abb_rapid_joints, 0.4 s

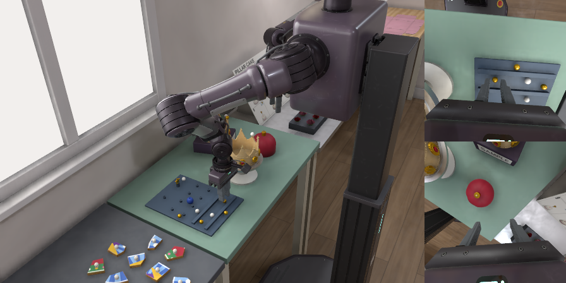R joints 98 64 -124 123 -65 -12 -79, 351 -265 182, 0 0 -100, 71 -71 0, 66. L joints 69 44 -119 107 -51 -27 148, 321 180 42, 0 0 -100, 1 100 0, 22. Torso joints 857. Base. Camera -296 1084 966, 49 -68 -54, -83 -56 -5
T_ROB_R: MoveAbsJ [97.7,64.1,-123.7,123.1,-65.4,-11.5,-79.3], vmax, fine, tool0;
T_ROB_R: g_MoveTo 65.6;
T_ROB_L: MoveAbsJ [69.1,43.8,-118.8,107.4,-51.2,-26.6,147.7], vmax, fine, tool0;
T_ROB_L: g_MoveTo 22.4;
Set_torso [857.0];
Set_base [0.0,0.0,0.0];

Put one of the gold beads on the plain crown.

T_ROB_L: MoveAbsJ [66.6,42.5,-119.1,103.8,-48.2,-26.6,145.6], vmax, fine, tool0;
Set_base [0.1,0.0,0.0];
